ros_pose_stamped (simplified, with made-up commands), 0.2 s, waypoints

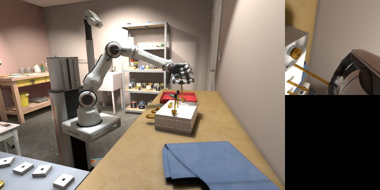R 609 261 222, 23 -93 -27, 97 23 3, 0, tips 26 53 154, 26 81 156, 9 64 89, -15 62 78, -31 60 71. Base. Camera 931 -649 385, -54 81 -24, 84 55 -2
pose: {position: {x: 0.6087, y: 0.2607, z: 0.2218}, orientation: {x: 0.502, y: 0.621, z: -0.365, w: 0.479}}
gripper: {position: 0.0000}
thumb: {thumb_x: 0.0262, thumb_y: 0.0525, thumb_z: 0.1540}
index: {index_x: 0.0258, index_y: 0.0814, index_z: 0.1556}
middle: {middle_x: 0.0092, middle_y: 0.0643, middle_z: 0.0886}
ring: {ring_x: -0.0147, ring_y: 0.0615, ring_z: 0.0784}
little: {little_x: -0.0314, little_y: 0.0602, little_z: 0.0714}
base: {forward: 0.0000, left: 0.0000, turn_left: 0.000}

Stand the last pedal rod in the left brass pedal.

pose: {position: {x: 0.6076, y: 0.2607, z: 0.2207}, orientation: {x: 0.490, y: 0.630, z: -0.380, w: 0.467}}
gripper: {position: 0.0004}
thumb: {thumb_x: 0.0272, thumb_y: 0.0626, thumb_z: 0.1500}
index: {index_x: 0.0278, index_y: 0.0714, index_z: 0.1506}
middle: {middle_x: 0.0092, middle_y: 0.0643, middle_z: 0.0883}
ring: {ring_x: -0.0147, ring_y: 0.0615, ring_z: 0.0794}
little: {little_x: -0.0314, little_y: 0.0592, little_z: 0.0724}
base: {forward: 0.0000, left: -0.0001, turn_left: 0.000}
